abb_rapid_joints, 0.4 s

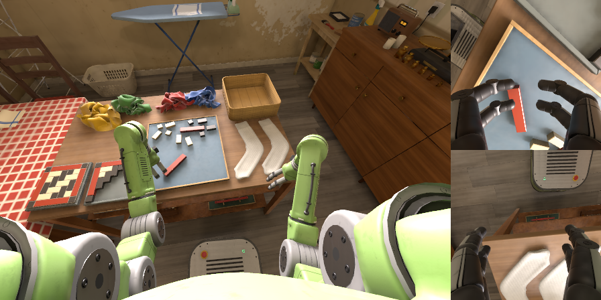R joints 17 -39 64 90 65 -154 -43, 359 -285 71, 0 0 -100, 0 100 0, 126, tips 18 -74 147, 18 74 147, -18 74 147, -18 -74 147. L joints 12 -6 40 81 115 154 -36, 472 280 52, 0 0 -100, 76 65 0, 34, tips 18 25 131, 18 -25 131, -18 -25 131, -18 25 131. Torso joints 688. Base. Camera 102 -5 742, 55 -4 -84, -8 -100 0
T_ROB_R: MoveAbsJ [17.5,-38.7,64.1,89.5,64.9,-153.6,-42.6], vmax, fine, tool0;
T_ROB_R: g_MoveTo 126.1;
T_ROB_R: Set_thumb [18.4,-73.8,146.7];
T_ROB_R: Set_index [18.4,73.6,146.7];
T_ROB_R: Set_middle [-18.4,73.7,146.7];
T_ROB_R: Set_ring [-18.4,-73.7,146.7];
T_ROB_L: MoveAbsJ [11.9,-5.7,40.0,80.5,115.0,153.8,-36.4], vmax, fine, tool0;
T_ROB_L: g_MoveTo 33.6;
T_ROB_L: Set_thumb [18.4,24.9,130.7];
T_ROB_L: Set_index [18.4,-24.7,131.0];
T_ROB_L: Set_middle [-18.4,-24.7,130.6];
T_ROB_L: Set_ring [-18.4,24.9,130.9];
Set_torso [688.4];
Set_base [0.0,0.0,0.0];

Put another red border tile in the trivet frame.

T_ROB_L: MoveAbsJ [3.0,2.1,30.7,80.7,118.0,150.1,-17.9], vmax, fine, tool0;
T_ROB_L: Set_thumb [18.4,24.8,130.7];
T_ROB_L: Set_index [18.4,-24.8,130.9];
T_ROB_L: Set_middle [-18.4,-24.7,131.0];
T_ROB_L: Set_ring [-18.4,24.5,131.1];
Set_base [-0.2,0.2,0.0];
